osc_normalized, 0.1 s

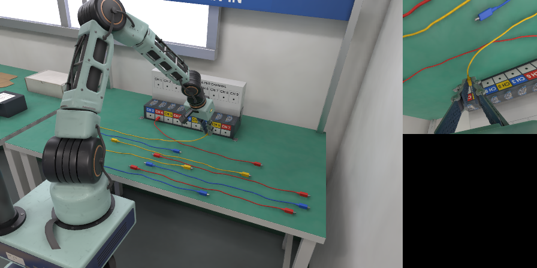R 619 -133 72, 49 -11 -86, 21 98 0, 11. Base. Camera -407 -434 674, 82 26 -50, 34 -94 6

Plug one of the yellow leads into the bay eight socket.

[0.058, -0.008, -0.043, 0.000, 0.002, 0.074, 1.00, 0.000, 0.000, 0.000]
